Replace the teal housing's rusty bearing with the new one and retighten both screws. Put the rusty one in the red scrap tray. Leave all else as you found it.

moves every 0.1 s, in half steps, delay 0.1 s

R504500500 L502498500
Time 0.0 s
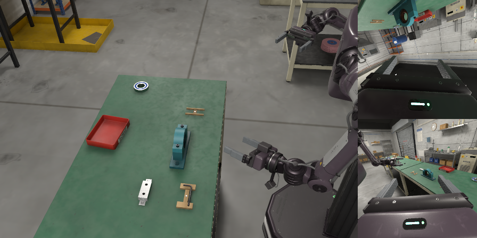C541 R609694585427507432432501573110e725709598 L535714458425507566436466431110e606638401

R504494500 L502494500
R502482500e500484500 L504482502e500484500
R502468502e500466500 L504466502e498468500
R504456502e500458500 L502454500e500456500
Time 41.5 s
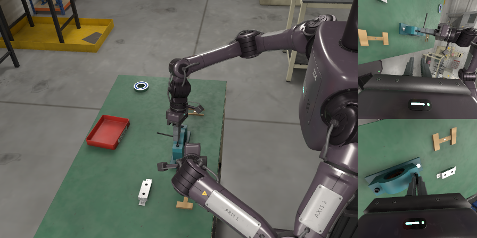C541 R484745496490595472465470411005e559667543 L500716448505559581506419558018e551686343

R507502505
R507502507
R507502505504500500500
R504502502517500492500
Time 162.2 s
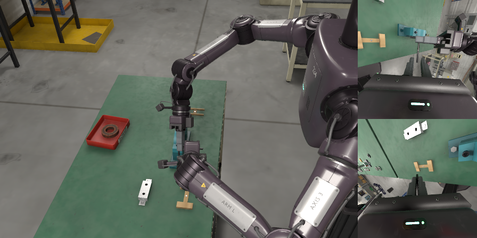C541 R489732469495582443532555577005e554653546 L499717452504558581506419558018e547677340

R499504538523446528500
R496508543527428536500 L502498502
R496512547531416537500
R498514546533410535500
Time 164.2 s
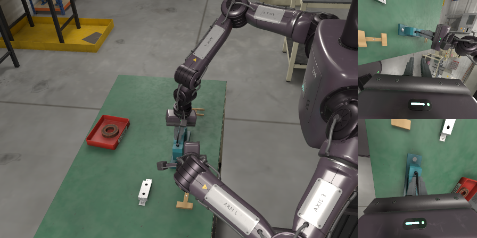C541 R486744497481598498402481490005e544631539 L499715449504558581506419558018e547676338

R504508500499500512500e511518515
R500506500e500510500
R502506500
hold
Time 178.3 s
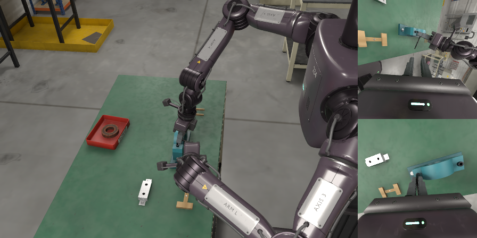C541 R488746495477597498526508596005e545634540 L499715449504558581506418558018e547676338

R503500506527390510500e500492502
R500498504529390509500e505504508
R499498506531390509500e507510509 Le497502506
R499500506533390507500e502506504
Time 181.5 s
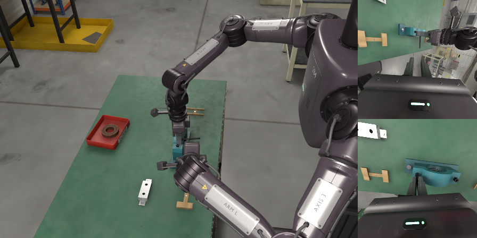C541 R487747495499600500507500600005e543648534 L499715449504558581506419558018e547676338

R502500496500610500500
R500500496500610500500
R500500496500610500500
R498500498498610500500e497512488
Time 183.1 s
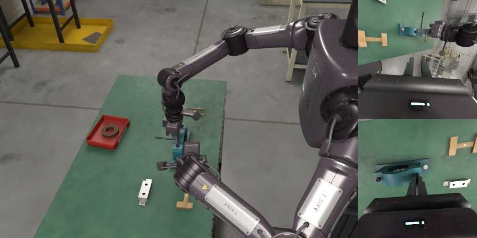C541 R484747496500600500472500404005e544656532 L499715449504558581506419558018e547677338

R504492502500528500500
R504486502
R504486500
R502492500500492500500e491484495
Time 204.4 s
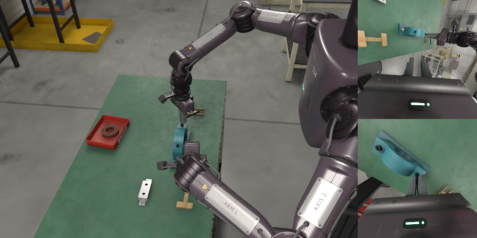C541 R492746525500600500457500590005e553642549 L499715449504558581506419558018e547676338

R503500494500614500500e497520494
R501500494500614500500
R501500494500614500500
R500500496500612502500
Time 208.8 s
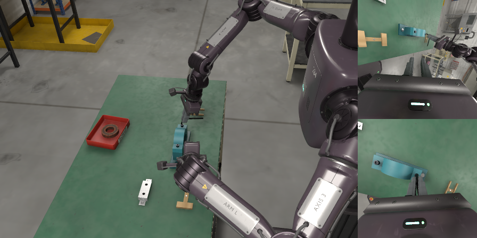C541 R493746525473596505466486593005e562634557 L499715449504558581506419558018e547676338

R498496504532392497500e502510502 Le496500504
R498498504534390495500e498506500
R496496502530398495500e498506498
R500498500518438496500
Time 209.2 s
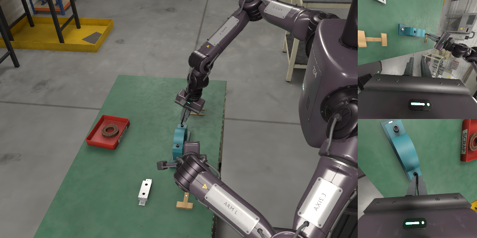C541 R492745526471596505410471533005e563635557 L499715449504558581506419558018e547676338

R502500498506478499500
R502502498
R504506498
R506504497
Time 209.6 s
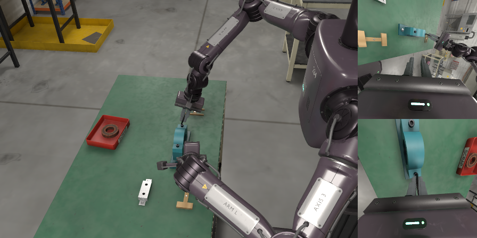C541 R492746526471596504405471514005e563635557 L499715449504558581506419558018e547676338

R508504499
R510504499
R510504499502500496500
R506504499498500482500
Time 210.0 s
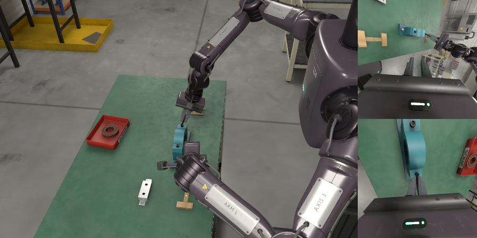C541 R492746526471596504405470514005e563636558 L499715449504558581506419558018e547676338

R502504502495500468500
R500504502495500462500
R498504502497500462500
R500504500498502478500
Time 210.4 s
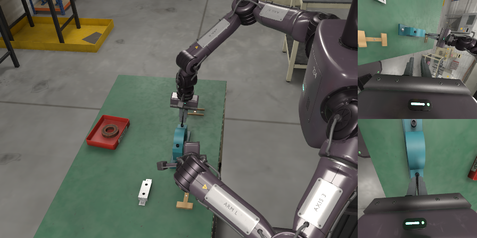C541 R491747526494600501401494514005e555636551 L499715449504558581506419558018e547676338

R502502500499502494500
hold
hold
hold
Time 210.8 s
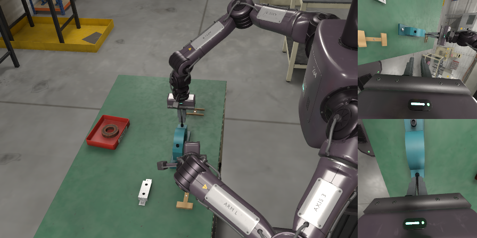C541 R491747526500600500401500515005e551636547 L499715449504558581506419558018e547676338

hold
R506500499502548500500
R508500499500594500500
R508500497500610500500
R508500495500612500500
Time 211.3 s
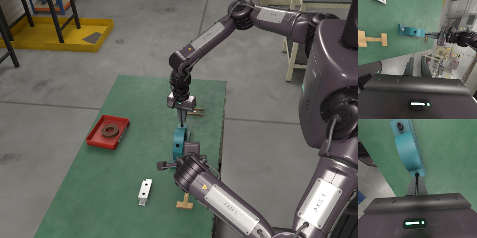C541 R491747526500600500412500548005e552639548 L499715449504558581506419558018e547676338

R506500495500612502500
R506500495500610502500
R503500494500610500500
R503500494500612500500
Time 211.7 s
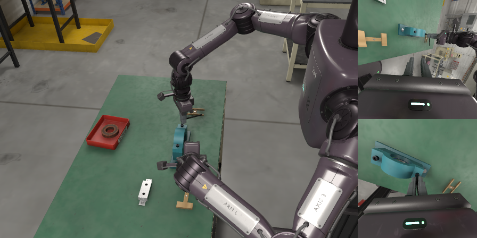C541 R492747525500600500478500598005e554644549 L499715449504558581506419558018e547676338

R501500494500612500500e497518492
R501500494500610500500
R500500496500610500500
R500500496500610500500
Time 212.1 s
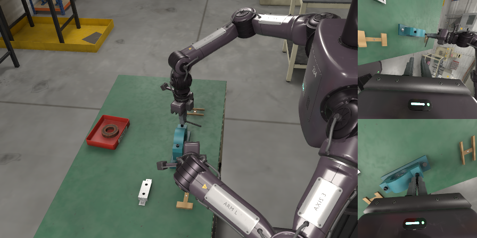C541 R492747524500600500560500580005e555648549 L499715449504558581506419558018e547676338

R498500498500610500500
R498500498500610500500
R498500500500610500500
R498500500500610500500
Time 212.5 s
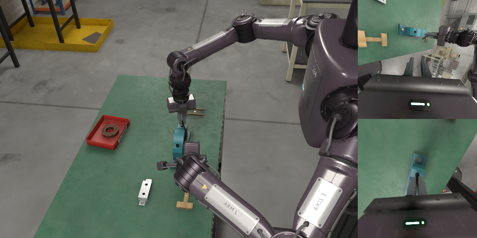C541 R491747523500600500600500508005e556653548 L499715449504558581506419558018e547676338

R498500502500610500500e491510489
R498500502500610500500e489498491
R498500504500610500500
R500500504500612500500e493502493
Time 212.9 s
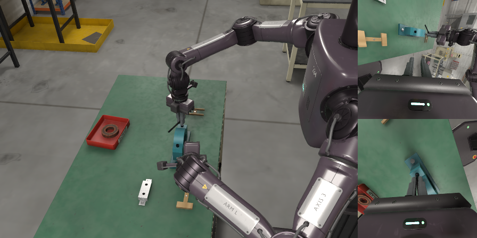C541 R490747524500600500572500431005e556655547 L499715449504558581506419558018e547676338

R503500506500610500500
R503500506500610500500e495502494
R505500506500610500500e493502495
R505500506502606500500
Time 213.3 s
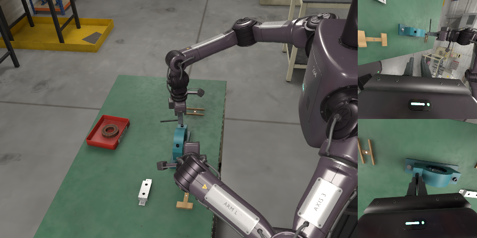C541 R489747525500600500494500400005e556656547 L499715449504558581506419558018e547676338

R504500504500582500500
R504498502500554500500
R504492502500528500500
R504486500
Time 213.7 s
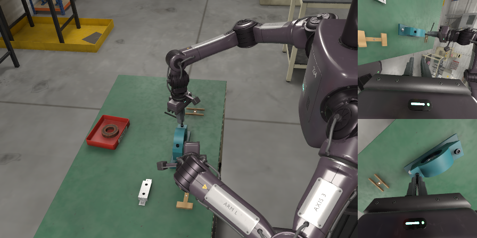C541 R489747526500600500437500423005e557658547 L499715449504558581506419558018e547676338

R502486500
R502492500500492502500e492490497
R502496496500452502500e488474499
R501498494502408502500
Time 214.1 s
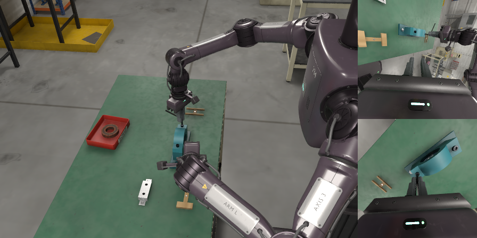C541 R489745526500600500436500424005e557657548 L499715449504558581506419558018e547676338

R499496494502390502500
R501498494502386504500e492480501
R503498494505386506500
R505498493505386506500
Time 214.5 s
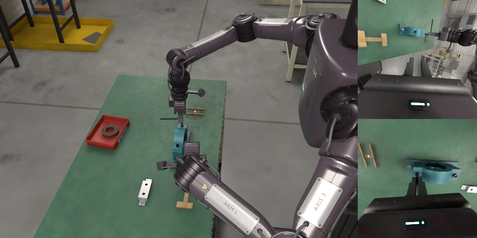C541 R489745525498600501508501400005e556651549 L499715449504558581506419558018e547676338

R507498493507388505500
R508498495509388507500
R508498497513386507500
R508498497513386507500
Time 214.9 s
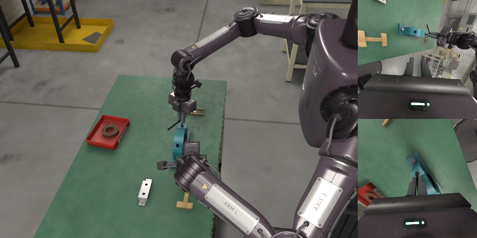C541 R490745523492600502581508443005e558648552 L499715449504558581506419558018e547676338

R508500497515388507500
R508500501517388509500e505480508
R510500501521388506500e505476508
R508498501523388506500e503476506
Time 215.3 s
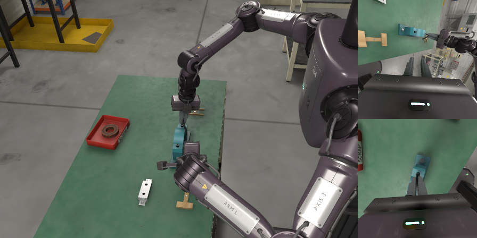C541 R491745523484599503595514527005e560643555 L499715449504558581506419558018e547676338

R506500503523388506500e502480504
R506500503524390504500
R506500503528390503500
R505498506530390503500
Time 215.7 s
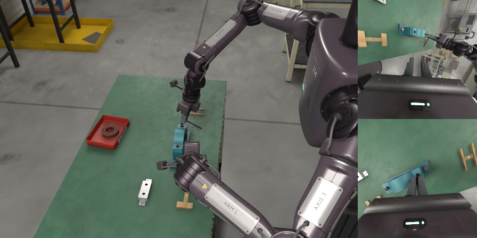C541 R493746524477597504540506591005e562638556 L499715449504558581506419558018e547676338

R503498506530390501500
R501498506530392499500e498490500
R498498504532390497500e500502502
R498496504532390495500e502506502
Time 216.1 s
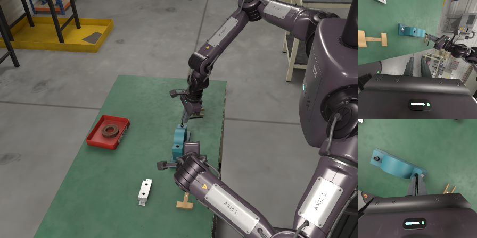C541 R493746525472596505459483590005e562634557 L499715449504558581506419558018e547676338

R498496504534392495500e496500498
R498498502532400495500e491500495
R500498498518438496500e498508498
R502498498506478499500
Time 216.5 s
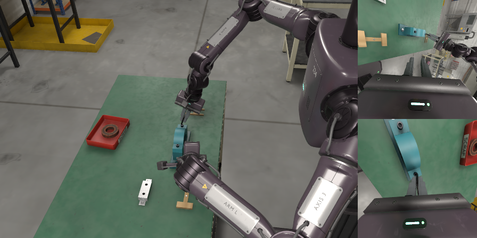C541 R492746526471596505408471525005e562635557 L499716449504558581506419558018e547676338

R502502500
R504506500
R506504499
R508504499
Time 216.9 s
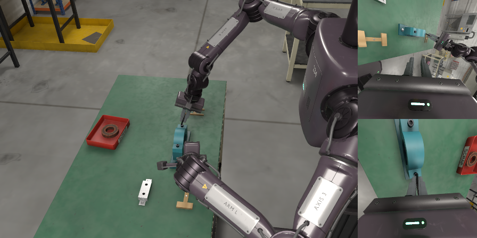C541 R492746526471595505406470515005e563636557 L499715449504558581506419558018e547676338

R510504499
R510506499500500496500
R504504500498500482500
R502504502495500466500
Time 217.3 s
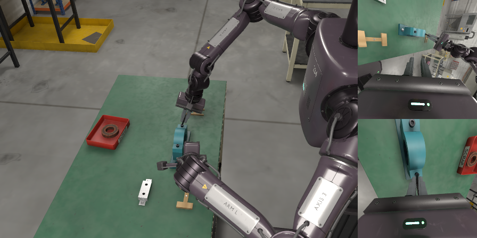C541 R492746526471596505406470515005e563636557 L499715449504558581506419558018e547676338

R500506502494500460500
R498506502497502464500
R500504500498502478500
hold
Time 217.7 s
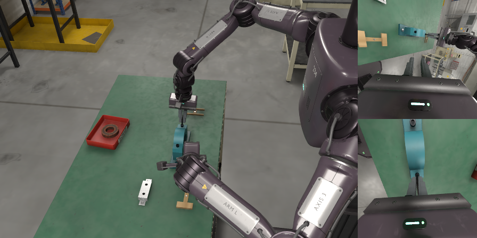C541 R491747526497600501401497516005e552636548 L499715449504558581506419558018e547676338

hold
R506502499500546502500
R508502499500594500500
R508502497500610500500
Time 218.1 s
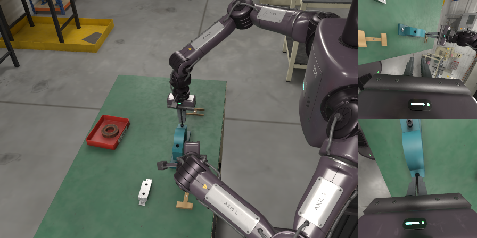C541 R491747526500600500405500530005e551638547 L499715449504558581506419558018e547676338

R508502497500612500500
R506502495500612500500
R506502495500612500500
R503502494500612502500
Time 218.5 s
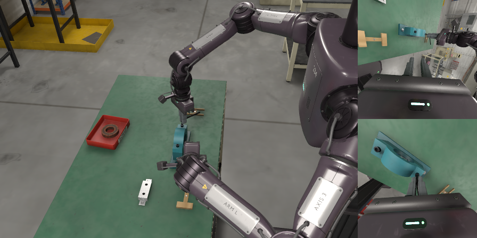C541 R492747525500600500459500591005e554643549 L499715449504558581506419558018e547676338

R503502494500612500500
R501502494500612500500
R502502496500612500500
R500502496500612500500e497518492
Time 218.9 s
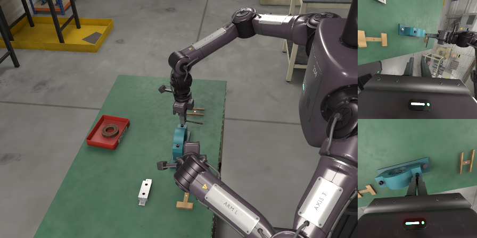C541 R492747524500600500542500591005e555648549 L499715449504558581506419558018e547676338

R500502496500612500500
R498502498500612500500
R498502498500612500500
R498502500500612500500
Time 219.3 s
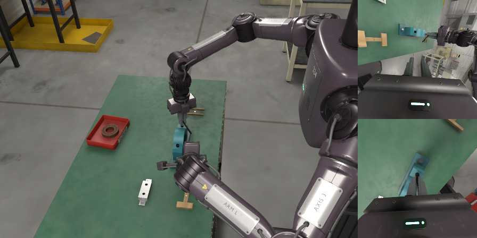C541 R491747523500600500596500529005e556652548 L499715449504558581506419558018e547676338

R498502500500612500500
R498502502500612500500e493508491
R498502504500612500500e493500493
R498502504500612500500
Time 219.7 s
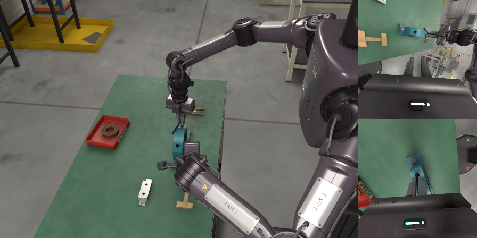C541 R490747523500600500585500447005e556656547 L499715449504558581506419558018e547676338

R501502506502612500500e495504492
R501502506502612502500
R503502506500612502500e498498498
R505502506500612500500
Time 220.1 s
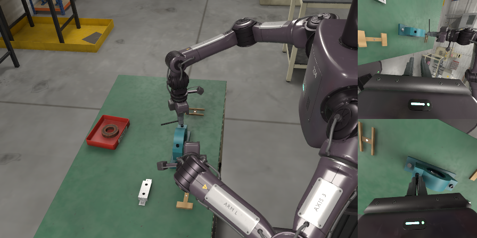C541 R489747524500600501516501401005e556657547 L499715449504558581506419558018e547676338

R505502506500608500500
R504500504500584500500 L502500500
R504498504500556500500e498502496
R504492502500528500500
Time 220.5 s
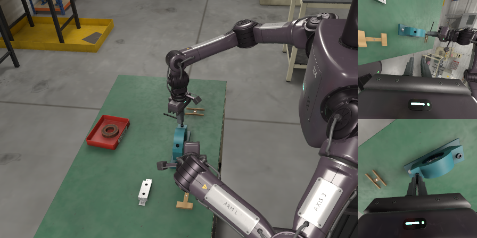C541 R489747526500600500443501418005e557658547 L499715449504558581506419558018e547676338

R504486500
R502486500500502502500
R502492500500494502500
R502498498500452500500e490480497
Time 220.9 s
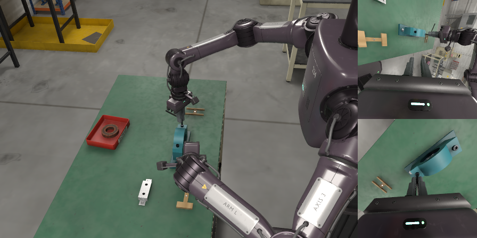C541 R489746526500600500433500426005e557657548 L499715449504558581506419558018e547676338

R499498494502408502500
R499496494502390504500
R501498494502386504500e492480501
R503498494504386504500
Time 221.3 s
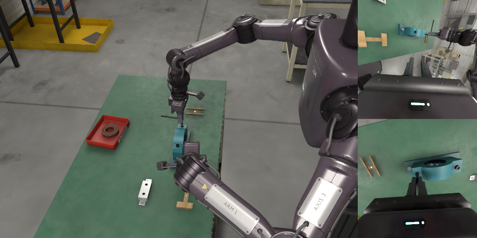C541 R489745525499600501485501401005e556653549 L499715449504558581506419558018e547676338

R505498493507386505500
R507498493507386505500
R508498495509386507500
R508498497511388507500
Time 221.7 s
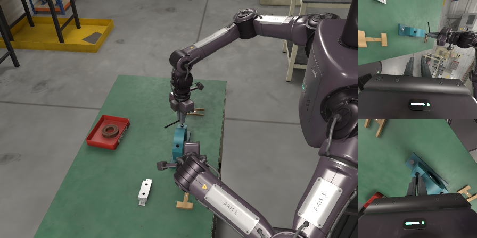C541 R490745524494600502567505426005e557649551 L499715449504558581506419558018e547676338

R510500497513388507500
R508498497515388509500
R508500501519388508500
R508500501521388506500e503478506
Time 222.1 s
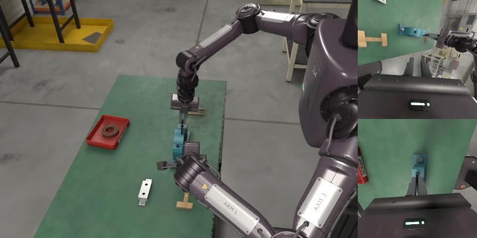C541 R491746523486599503599514504005e560645554 L499715449504558581506419558018e547676338

R508500501522388504500e498474502
R506498503524388504500e500474504
R506500503527388506500
R506500503526390504500
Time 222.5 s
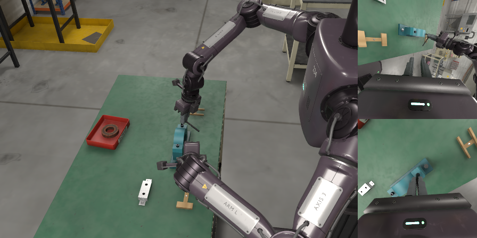C541 R492746524479598505560509580005e561640556 L499715449504558581506419558018e547676338

R505498506528390501500e496476498
R503498506530390499500e496484498
R500498504532390499500e500496498
R500498504532392497500e500500500
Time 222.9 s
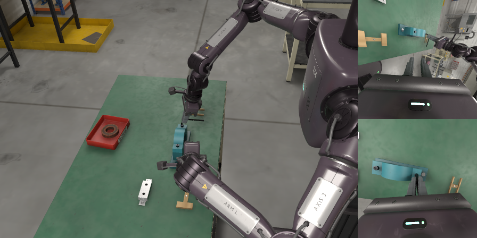C541 R493746525473596505479489597005e562635557 L499715449504558581506419558018e547676338

R499496506532392497500e500504500 Le494498505
R498498504532390495500e496498498
R498498502530398495500e489496493 Le496502504
R498496500520438496500
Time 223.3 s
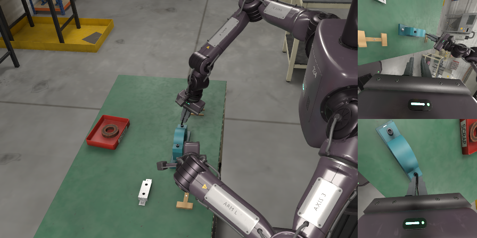C541 R492746526471596505415472544005e562635557 L499716449504558581506419558018e547676338

hold
R502502498502498500500
R504506500
R506504499
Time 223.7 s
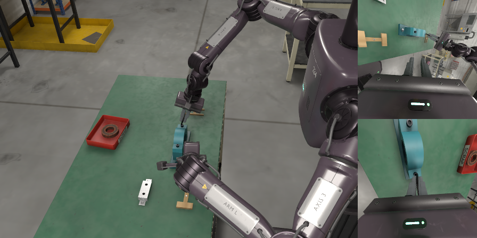C541 R491746526471596506406471517005e561634556 L499715449504558581506419558018e547676338

R510504499
R512506499
R510506499500500496500
R504504502496498482500e483514486
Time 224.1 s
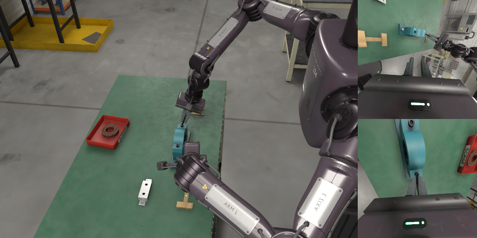C541 R492747526471595506406470517005e562635557 L499715449504558581506419558018e547676338

R502504502495498468500
R500506502495500462500
R498506502495502462500
R500504500498502478500
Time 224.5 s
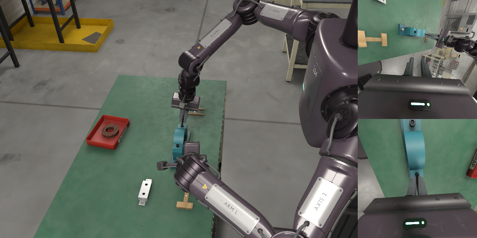C541 R491747526490599502402490516005e555636551 L499715449504558581506419558018e547676338

R502502500499500494500
hold
hold
hold
